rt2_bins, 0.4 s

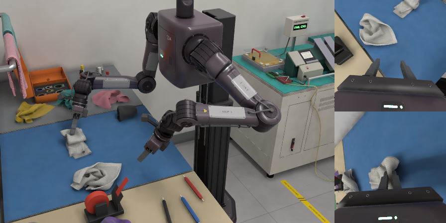R 549 -122 825, 43 42 -80, -10 -86 -50, 11. L 343 250 891, 40 -40 -82, -71 -71 0, 59. Base. Camera 734 1334 1744, -36 -79 -50, -91 41 -1

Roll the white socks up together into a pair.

0 128 134 137 84 133 132 237 128 128 128 128 128 128 118 128 128 128
